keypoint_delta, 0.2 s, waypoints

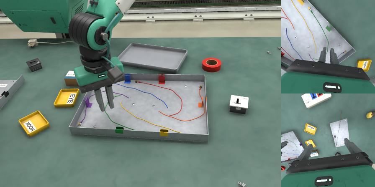R -450 271 576, 0 100 0, -97 0 25, 110. L -128 438 525, 0 100 0, -92 0 -40, 14. Camera 490, -5 61 79, 100 8 0

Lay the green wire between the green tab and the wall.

R500500500500500500500500500 L502500497500499497498500501
